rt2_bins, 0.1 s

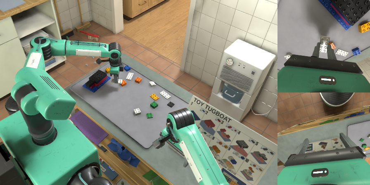R 405 -277 255, 0 0 -100, 0 100 0, 110. L 629 339 85, 0 -1 -100, 76 65 0, 25. Base. Camera -74 -566 1158, 49 50 -72, 72 -69 1

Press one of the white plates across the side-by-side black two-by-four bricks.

0 128 128 128 128 128 128 0 124 142 128 129 129 115 228 128 128 128
